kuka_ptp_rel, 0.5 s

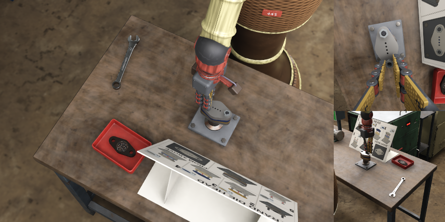R joints 19 24 40 89 0 27 99, 539 -170 138, -1 0 -100, 89 -47 -1, 16. Torso joints 371. Camera 1139 -167 1356, -41 -8 -91, -15 99 -2

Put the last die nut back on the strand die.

PTP_REL {A1 0.08, A2 -0.15, A3 -0.12, A4 0.03, A5 -0.08, A6 0.49, A7 56.76}
GRIP(8.4)
